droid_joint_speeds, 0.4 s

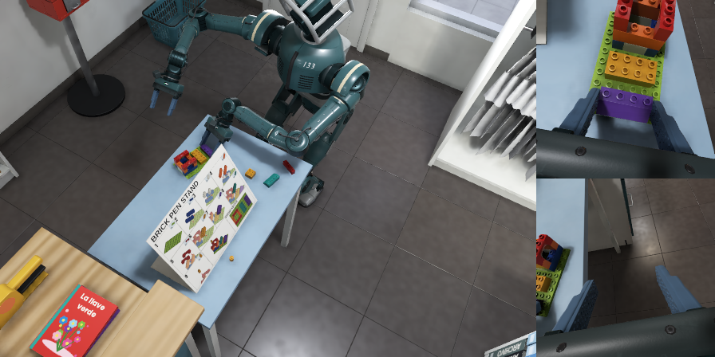R joints 60 72 -57 109 -114 54 24, 553 -329 116, 69 18 -70, 26 -97 0, 72. L joints 71 0 -84 86 -147 87 80, 518 -100 29, 62 -5 -78, -8 -100 0, 62. Torso joints 280. Base. Camera 1188 724 1447, -43 -33 -84, -67 74 5

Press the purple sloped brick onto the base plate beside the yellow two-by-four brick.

[0.00, 0.01, 0.00, 0.01, 0.00, 0.00, 0.00, 0.34, 0.02, 0.02, 0.01, 0.07, -0.02, 0.04, 0.03, 0.51, 0.001, 0.000, 0.000, 0.000]
